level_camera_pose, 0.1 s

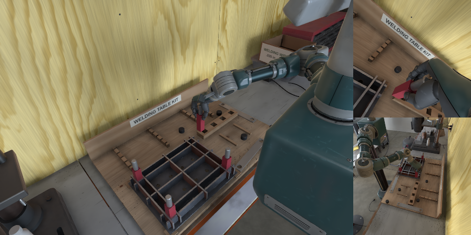R 68 581 743, 0 100 1, -65 -1 76, 19, tips 15 28 124, 24 62 125, 6 63 125, -10 42 56, -22 42 51. Base. Camera 749, -4 62 79, 100 6 0
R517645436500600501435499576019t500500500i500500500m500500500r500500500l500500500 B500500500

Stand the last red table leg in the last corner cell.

R509645427500600501434499576004t502525491i498486496m499487495
